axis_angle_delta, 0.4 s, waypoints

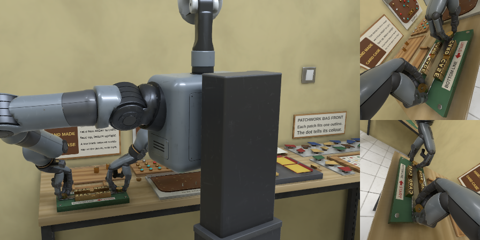R 443 85 42, 2 2 -100, 67 74 3, 22, tips 17 27 124, 25 66 125, 6 66 124, -13 40 67. L 498 277 42, 2 -1 -100, -66 75 -2, 23, tips 17 -27 124, 25 -66 125, 6 -66 125, -13 -40 67. Base. Camera -795 635 578, 82 -54 -21, -55 -83 0

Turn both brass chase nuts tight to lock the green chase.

right position: 0.1 0.0 0.0; rotation: 0.00 -0.02 1.00 8.9; gripper: 0.5; thumb: 0.0 0.7 -0.2; index: 0.0 -0.4 -0.1; middle: 0.0 -0.3 0.0; ring: 0.0 0.0 0.0
left position: 0.0 -0.3 0.0; rotation: -0.03 -0.05 1.00 14.1; gripper: 1.8; thumb: 0.0 -0.1 -0.1; index: 0.0 0.4 -0.1; middle: 0.0 0.3 -0.1; ring: 0.0 0.0 0.0
base: 0.0 0.0 0.0
